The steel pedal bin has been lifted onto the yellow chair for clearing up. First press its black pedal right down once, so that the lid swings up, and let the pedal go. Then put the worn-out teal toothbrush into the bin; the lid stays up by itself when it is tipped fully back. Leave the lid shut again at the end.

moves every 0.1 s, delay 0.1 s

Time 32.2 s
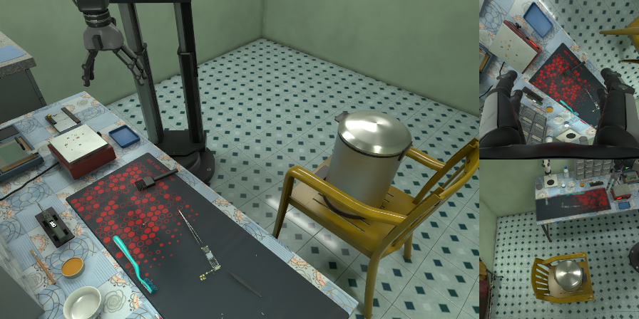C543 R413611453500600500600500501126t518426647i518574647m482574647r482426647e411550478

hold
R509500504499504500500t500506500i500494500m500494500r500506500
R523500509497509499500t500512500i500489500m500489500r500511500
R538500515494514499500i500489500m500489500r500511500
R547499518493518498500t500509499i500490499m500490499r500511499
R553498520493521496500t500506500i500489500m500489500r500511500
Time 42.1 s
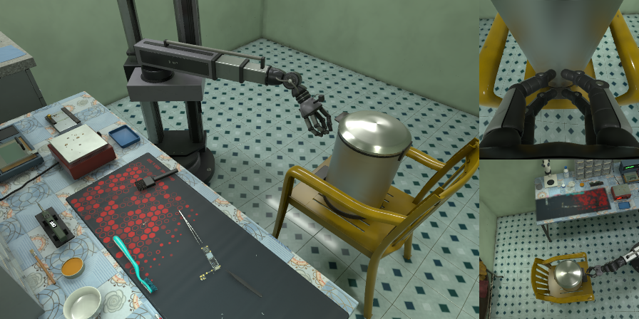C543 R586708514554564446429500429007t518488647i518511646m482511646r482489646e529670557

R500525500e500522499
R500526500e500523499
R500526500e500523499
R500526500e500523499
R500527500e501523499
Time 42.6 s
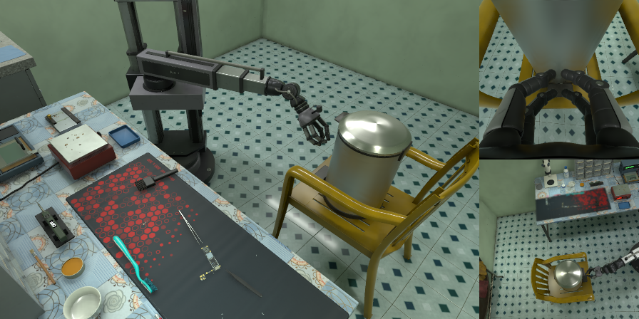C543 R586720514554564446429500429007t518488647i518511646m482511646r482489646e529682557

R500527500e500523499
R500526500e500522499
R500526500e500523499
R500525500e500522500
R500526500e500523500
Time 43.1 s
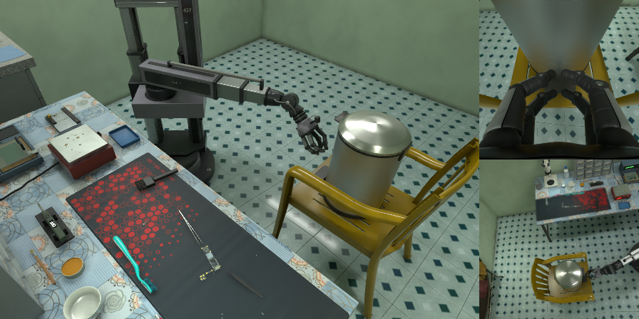C543 R586733514554564446429500429007t518488647i518511646m482511646r482489646e529695557

R500527500e500523499
R500526500e500523500
R500523500e499522500
R500520501e498522501
R500516500e498518501
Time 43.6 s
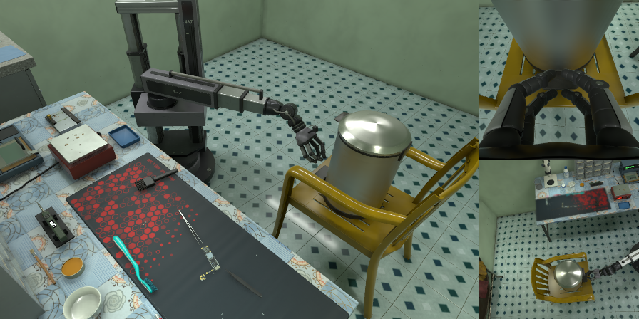C543 R586745514555564445429500429007t518488647i518511646m482511646r482489646e529707558

R500510500e499511500
R500504500
hold
hold
hold
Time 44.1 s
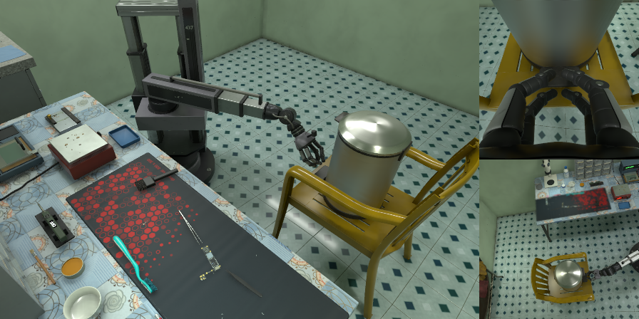C543 R586749514555563445429500429007t518488647i518511646m482511646r482489646e529710558

R507502493501500500500
R514503486501500501500
R514505486502500502500
R508506492503500503500
R504507495503500503500
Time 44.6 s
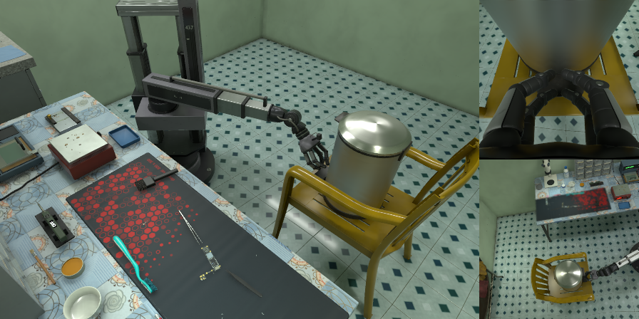C543 R590751510553566447429500429007t518488647i518511646m482511646r482489646e535710552

R502507497503500503500
R501507499503500503500
R501509499503500504500
R500509499504500504500r500499501
R500509499504500503500m500500501
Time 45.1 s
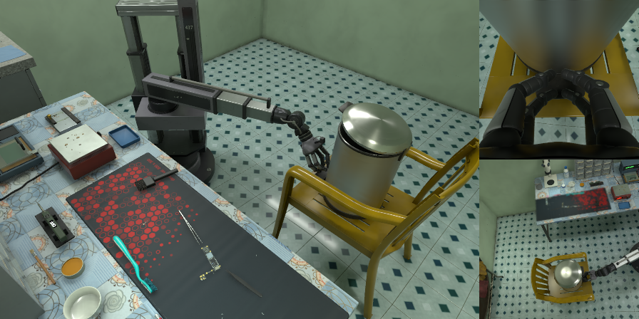C543 R591754509550572451430500429007t518488647i518511646m482511646r482489646e538710549

R500509500504500503500
R500508500503500504500m500501502
Rr500499502
R499503501
hold
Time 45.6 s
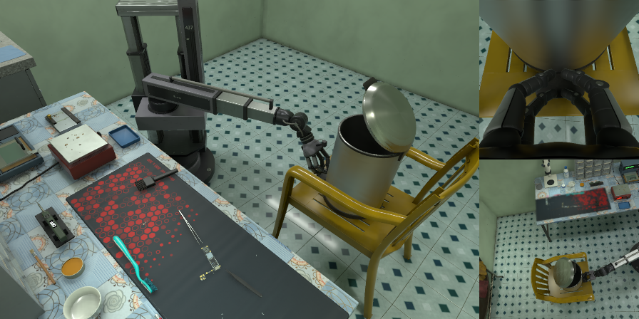C543 R591756509547575454430500429007t518488647i518511646m482510647r482489647e540710547

Rm500502501
Rr500498501
hold
R500503500501500501500m500503501
R500504500502500502500
R500505500502500502500r500497501
R500505500502500502500
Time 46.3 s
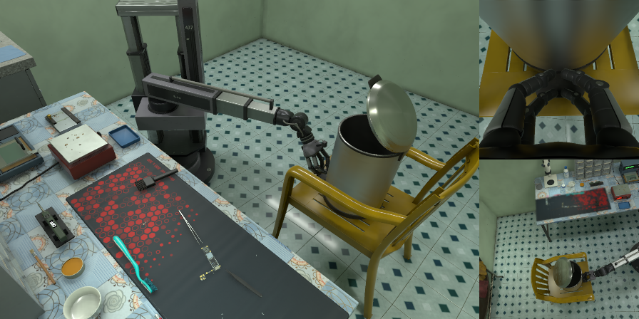C543 R591757509546577455430500429007t518488647i518511646m482510647r482490647e541710547

R500505500502500502500m500503501
R499505500502500502500
R500505501502500502500m500504501r500497501
R500505500502500502500
R500505500502500502500
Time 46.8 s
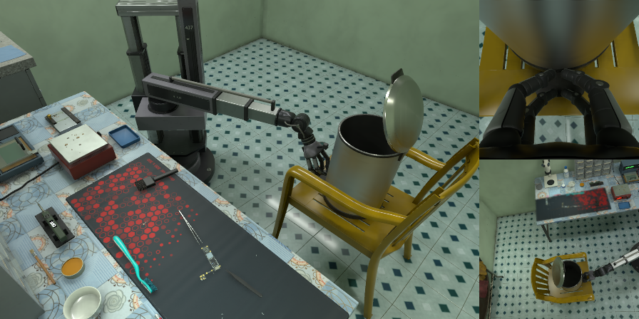C543 R591759508543580458430500429007t518488647i518511646m482511647r482489647e542710545

R500504500502500503500r500496501
R500501500500500500500
hold
hold
Rm500504502
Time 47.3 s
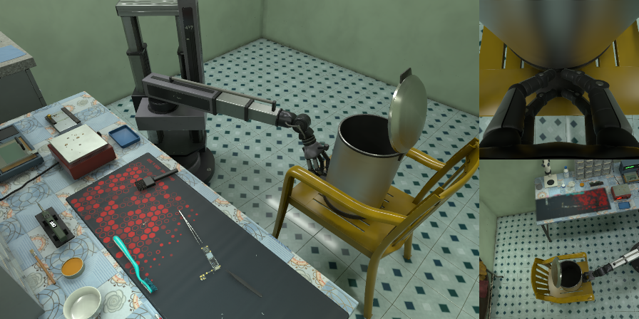C543 R591759508543580459430500428007t518488647i518511646m482511646r482489646e543710544

hold
Rr500496502
R500499500499500499500
R500495501497500497500m500504503
R500491501495500495500
R500489501494500494500r500500501
R499489500495500494500r500502499
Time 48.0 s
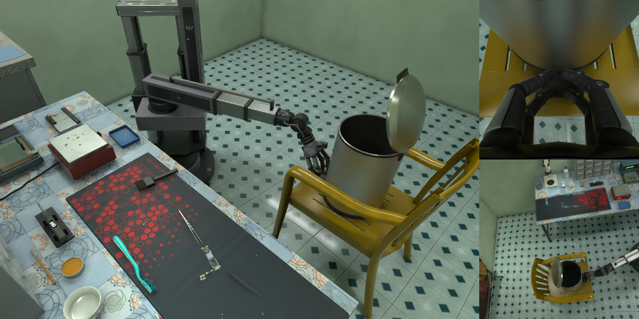C543 R591756508547575454430500428007t518488647i518511646m482514648r482485648e540710547

R499491500496500495500m500499500r500503499
R500492500496500496500m500499499
R501493500496500497500m500498499
R500494500497500497500m500498499
R499495500497500497500m500498499
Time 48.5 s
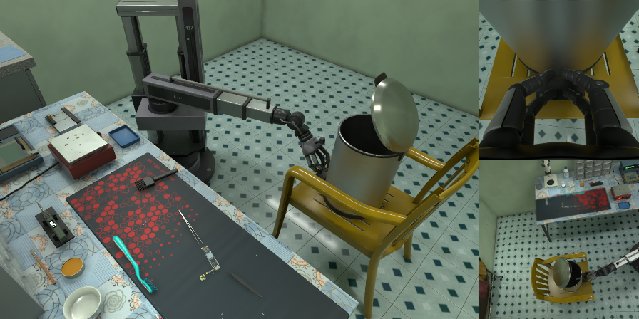C543 R592752508552568449430500428007t518488647i518511646m482513648r482488647e537710550

R499495500498500497500
R500494500497500497500
R501493500
R500496500499500499500
hold
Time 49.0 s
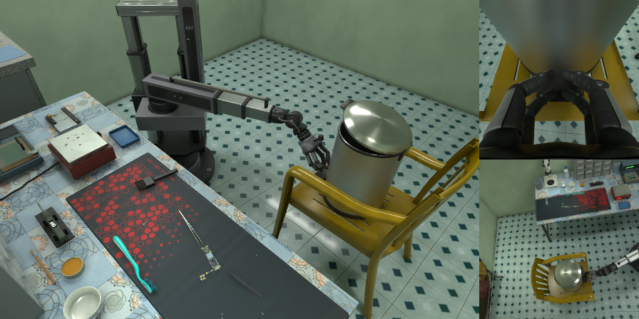C543 R592749508555564447430500428007t518488647i518511646m482512647r482488647e535710551

R500501500
hold
R500500500
R500496500e500497500
R500492500e500492500
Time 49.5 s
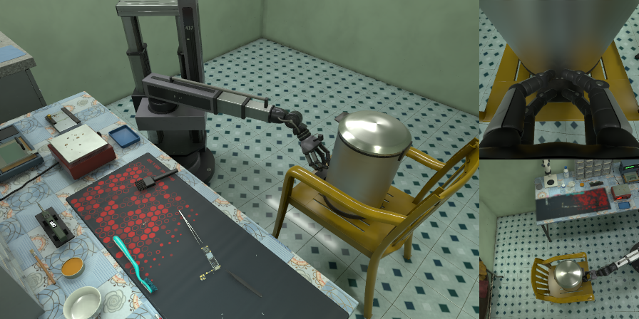C543 R592749508555564446430500428007t518488647i518511646m482512647r482488647e535710552

R500487500e500488500
R500484500e500484500
R500479500e500481501
R500475500e499478501
R500472500e498477502
